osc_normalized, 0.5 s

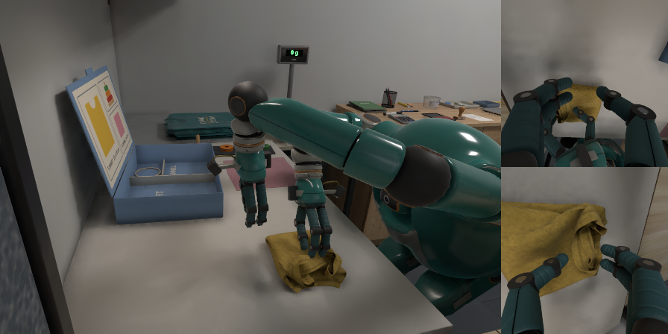R 491 166 815, 5 42 -90, 0 91 42, 45, tips 0 -32 145, 12 31 146, -12 30 146. L 614 121 886, -7 0 -100, 0 -100 0, 33, tips 0 25 145, 12 -25 147, -12 -25 147. Base. Camera 777 671 1243, -25 -88 -40, -97 26 4

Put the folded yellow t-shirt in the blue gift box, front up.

[0.003, 0.052, -0.063, 0.000, 0.000, 0.000, 0.28, 0.000, 0.000, 0.000, 0.000, 0.000, 0.000, 0.000, 0.000, 0.000, 0.000, 0.000, 0.000, 0.000, 0.000, 0.000, 0.47, 0.000, 0.000, 0.000, 0.000, 0.000, 0.000, 0.000, 0.000, 0.000, 0.000, 0.000, 0.000]
